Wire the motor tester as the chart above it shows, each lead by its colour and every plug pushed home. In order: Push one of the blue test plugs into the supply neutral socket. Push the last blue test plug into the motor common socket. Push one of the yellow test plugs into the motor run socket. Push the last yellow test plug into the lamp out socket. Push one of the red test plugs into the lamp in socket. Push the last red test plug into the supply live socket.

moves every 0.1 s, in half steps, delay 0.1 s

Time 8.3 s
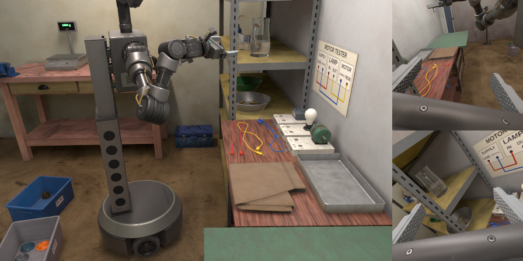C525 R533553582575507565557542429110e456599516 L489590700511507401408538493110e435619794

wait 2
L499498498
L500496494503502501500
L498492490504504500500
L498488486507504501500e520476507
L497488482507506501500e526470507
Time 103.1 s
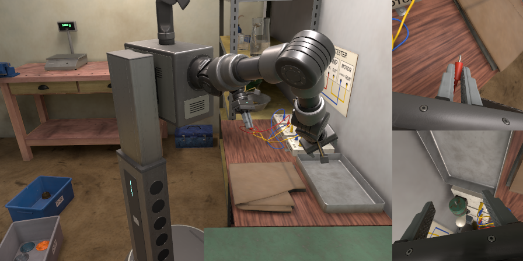C525 R612633491549567556418557504077e558537419 L558641562525577441434469432011e507592654

L548464565477418521500
L550466565475420519500
L550470569473420519500
L550472571473420519500
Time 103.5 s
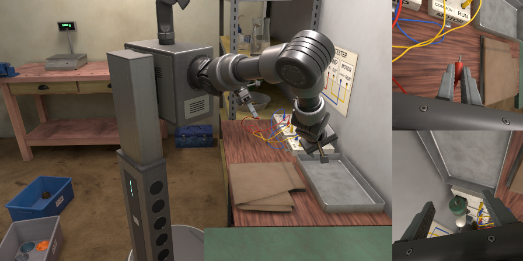C525 R612633491549567556418557504077e558537419 L568633575545574450486450414011e503592659

L554474573472420517500
L554476573470422513500
L556482576466422511500
L554486575464424511500
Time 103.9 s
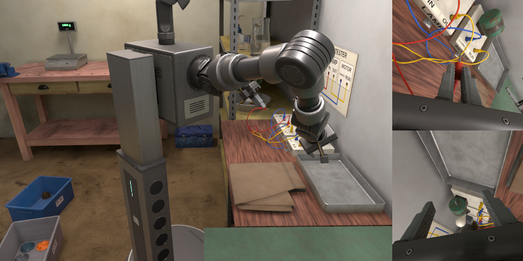C525 R612633491549567556418557504077e558537419 L579628590560572465537436433011e501592662

L554488575462424509500
L554490575462424507500
L554494573460424503500
L552500571460426501500
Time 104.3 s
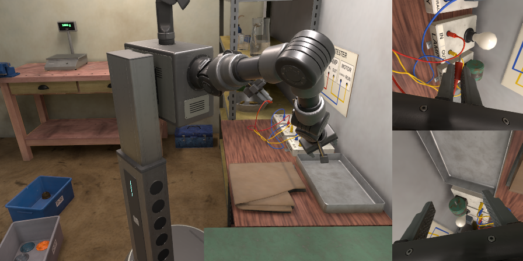C525 R612633491549567556418557504077e558537419 L590625605570569481566428481011e500593662

L550506569458426499500
L550508569454426497500
L546514565452426493500
L544518563450428491500
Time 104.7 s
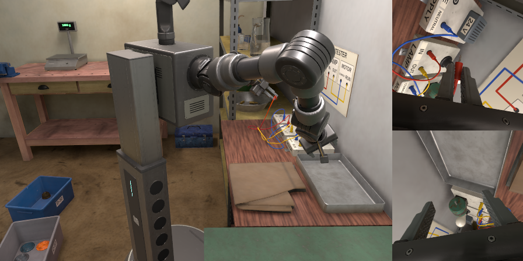C525 R612633491549567556418557504077e558537419 L601626620575566499562431537011e501598658

L541524555450430489500
L537530551448430485500
L533534545446432483500e493542474
L527540541444434481500e491542474
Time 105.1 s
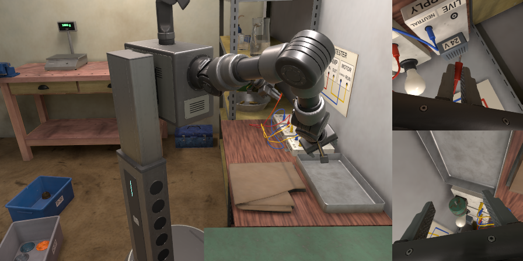C525 R612633491549567556418557504077e558537419 L609631632576563514526450582011e501606653

L523542533445440479500e491542474
L517546522449446479500
L514552516458458481500
L510558512470472485500
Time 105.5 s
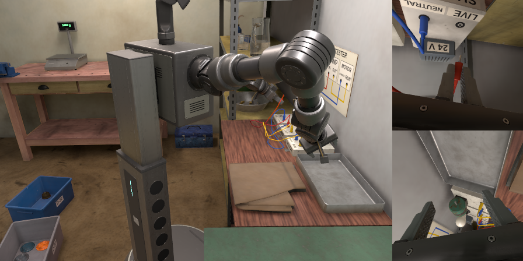C525 R612633491549567556418557504077e558537419 L614640639576561524482485597011e500615647

L504554506486486492500
L502542502
L500524498
hold
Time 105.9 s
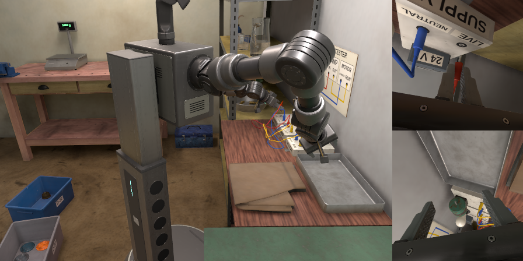C525 R612633491549567556418557504077e558537419 L615650641576559526468500595011e498620644

hold
hold
hold
L500500500
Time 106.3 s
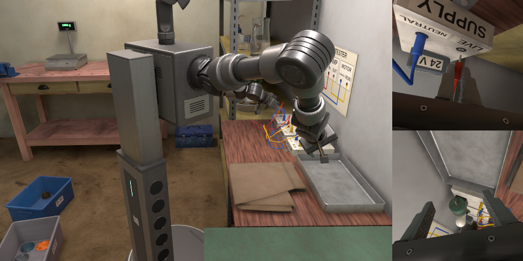C525 R612633491549567556418557504077e558537419 L615651640576559526468499595011e498620644

L500504500
L500508500498500500500
L500510500
L500510500
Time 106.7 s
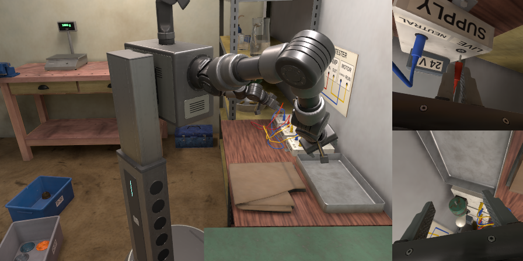C525 R612633491549567556418557504077e558537419 L615652640576559526468500595011e498620643

L500512500
L500512500
L500512500
L500512502
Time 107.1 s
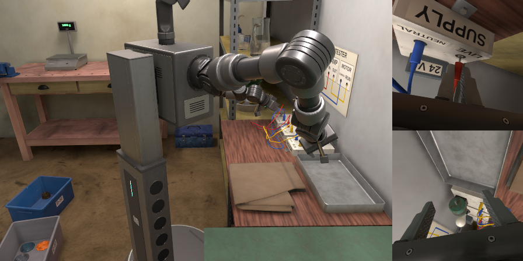C525 R612633491549567556418557504077e558537419 L615654640576559525468500595011e498621643

L500516502
L500518502
L500518502
L500522502
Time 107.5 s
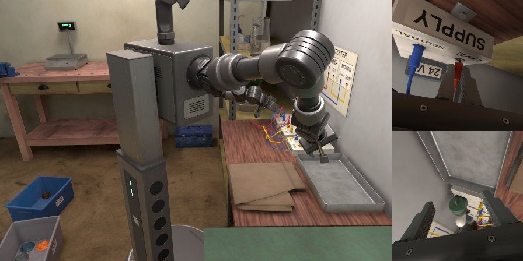C525 R611633491549567556418557504077e558537419 L615656640577559526468500595011e497621643

L500526502
L500528502
L500524502
L502502502500500500500
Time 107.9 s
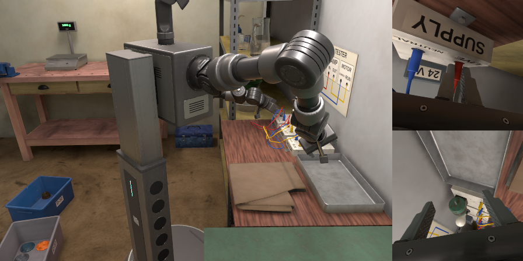C525 R611633491549567556418557504077e558537419 L615657640578558526468500595011e497622642

L500502502500500502500
hold
hold
hold
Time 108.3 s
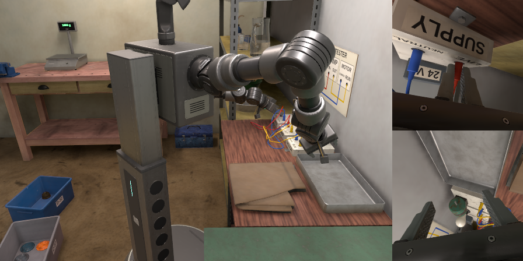C525 R612633491549567556418557504077e558537419 L615657640577558526468500595011e497622642

hold
L500504502500500502500
L502502502
hold
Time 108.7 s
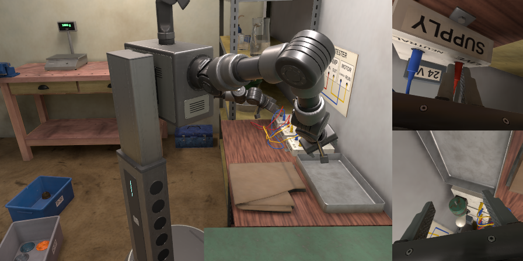C525 R612633491549567556418557504077e558537419 L615657640577558526468500595011e497622642

hold
hold
L502502502500500502511
hold
hold
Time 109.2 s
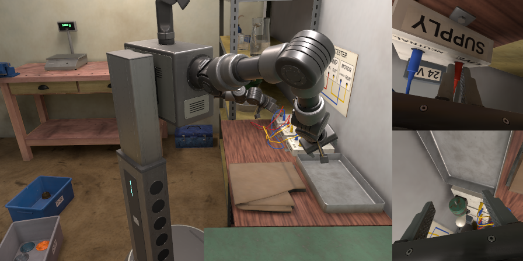C525 R611633491549567556418557504077e558537419 L615657640577559526468500595011e497621642

L500500500
L490494496
L474484491
L458468489502502500500
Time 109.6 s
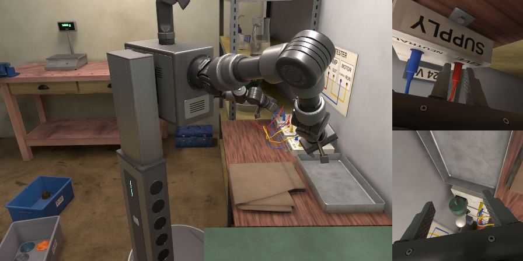C525 R612633491549567556418557504077e558537419 L615657640576559526468500595022e497622642

L444452487508506500500
L438438486518514502500
L442432488534524505500
L450428491544528505540e479474551
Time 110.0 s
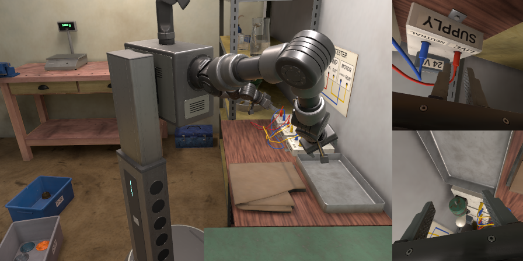C525 R612633491549567556418557504077e558537419 L605648638577558525473494596022e490625648

L456426493546530505540e485470546
L462428495540526505540e491476532
L468436497534522505540e496484518
L476446499528516505535e502490508
